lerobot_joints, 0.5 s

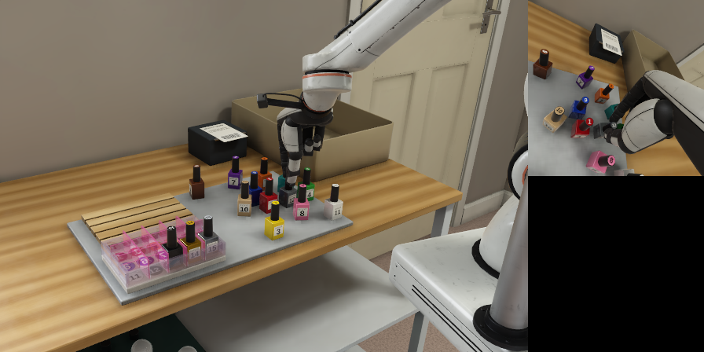R joints -39 6 130 -69 38 89, 497 240 87, 0 1 -100, 98 -21 0, 3, tips 21 47 177, 23 81 178, 9 62 105, -14 57 93, -30 55 84. Torso joints 407. Camera -487 717 593, 83 -35 -43, -37 -93 4
{"j1.pos": -38.9, "j2.pos": 5.5, "j3.pos": 130.3, "j4.pos": -68.5, "j5.pos": 38.0, "j6.pos": 89.3, "grip.pos": 2, "thumb_x.pos": 21.3, "thumb_y.pos": 47.0, "thumb_z.pos": 176.8, "index_x.pos": 22.7, "index_y.pos": 80.5, "index_z.pos": 178.4, "middle_x.pos": 8.5, "middle_y.pos": 62.0, "middle_z.pos": 105.1, "ring_x.pos": -14.3, "ring_y.pos": 57.5, "ring_z.pos": 93.2, "little_x.pos": -30.3, "little_y.pos": 55.3, "little_z.pos": 83.9, "t1.pos": 406.9}

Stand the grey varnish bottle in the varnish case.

{"j1.pos": -39.0, "j2.pos": 3.9, "j3.pos": 129.9, "j4.pos": -66.3, "j5.pos": 39.3, "j6.pos": 86.0, "grip.pos": 0, "thumb_x.pos": 22.4, "thumb_y.pos": 58.1, "thumb_z.pos": 173.3, "index_x.pos": 24.5, "index_y.pos": 70.8, "index_z.pos": 175.1, "middle_x.pos": 8.6, "middle_y.pos": 62.2, "middle_z.pos": 96.0, "ring_x.pos": -14.2, "ring_y.pos": 58.4, "ring_z.pos": 85.0, "little_x.pos": -29.3, "little_y.pos": 57.3, "little_z.pos": 76.9, "t1.pos": 407.0}
